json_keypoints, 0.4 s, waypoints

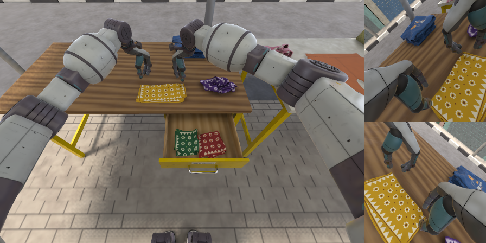R 860 12 881, -26 -5 -96, 88 40 -26, 34, tips 22 31 153, 30 85 155, 6 85 155. L 885 222 881, -24 7 -97, -89 38 25, 33, tips 21 -31 154, 30 -85 155, 6 -85 155. Base. Head 0 56. Camera 198 0 1407, 56 0 -83, 0 -100 0
{"right": {"points": [891.9, 17.6, 996.9, 836.7, 1.3, 888.3, 884.2, 22.8, 874.3], "thumb": [21.6, 30.7, 153.4], "index": [29.7, 84.9, 154.8], "middle": [5.7, 85.4, 154.7]}, "left": {"points": [914.2, 212.9, 996.8, 861.3, 231.9, 887.5, 908.7, 211.7, 874.0], "thumb": [20.9, -31.4, 153.8], "index": [30.1, -85.4, 154.8], "middle": [6.0, -84.7, 154.9]}, "base": [0.0, 0.0, 0.000], "head": [0.001, 0.976]}

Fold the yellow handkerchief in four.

{"right": {"points": [843.2, 18.7, 1005.1, 808.9, -11.4, 890.9, 847.0, 25.6, 882.4], "thumb": [21.8, 30.6, 153.4], "index": [29.7, 85.4, 154.8], "middle": [5.7, 85.5, 154.6]}, "left": {"points": [889.5, 206.0, 1005.1, 855.9, 234.3, 890.3, 896.2, 200.5, 882.5], "thumb": [21.1, -31.2, 153.8], "index": [30.1, -85.5, 154.8], "middle": [6.0, -84.8, 154.9]}, "base": [-0.1, 0.0, 0.000], "head": [0.001, 0.975]}
